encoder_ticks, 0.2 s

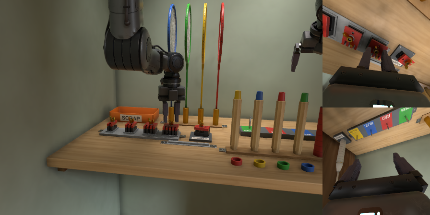R joints -2 18 0 123 -70 -79 89, 460 -256 268, 57 -8 -82, 16 99 2, 94. L joints 6 2 1 82 -51 -87 -112, 439 209 70, 0 0 -100, 30 -95 0, 32. Torso joints 533. Base. Camera -450 80 318, 96 18 -22, 19 -98 1
2029,2256,2052,3449,1251,1150,3055,94,2118,2076,2059,2981,1462,1058,769,32,533,0,0,2048

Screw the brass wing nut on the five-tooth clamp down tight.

2029,2256,2052,3449,1250,1150,3055,94,2103,2036,2115,3031,1426,1002,754,32,533,0,0,2048
